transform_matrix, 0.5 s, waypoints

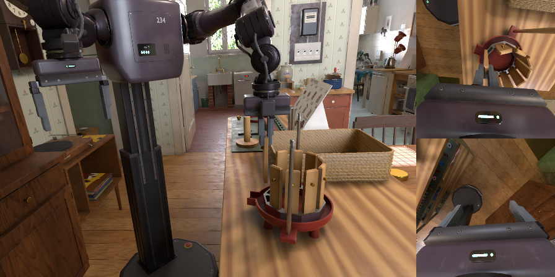R 393 -352 336, 0 0 -100, 0 -100 0, 110. L 578 42 222, -1 1 -100, 71 70 0, 9. Base. Camera 974 -486 447, -73 61 -31, 65 75 -6
right matrix: 1.000 -0.001 -0.002 0.393 -0.001 -1.000 -0.001 -0.352 -0.002 0.001 -1.000 0.336; gripper: 0.110
left matrix: -0.702 0.712 -0.011 0.578 0.712 0.702 0.012 0.042 0.016 0.000 -1.000 0.222; gripper: 0.009
base: 0.000 0.000 0.000

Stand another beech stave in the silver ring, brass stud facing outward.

right matrix: 1.000 0.000 -0.002 0.392 0.000 -1.000 -0.002 -0.351 -0.002 0.002 -1.000 0.337
left matrix: -0.712 0.703 -0.003 0.600 0.703 0.712 0.008 0.024 0.008 0.004 -1.000 0.197; gripper: 0.000
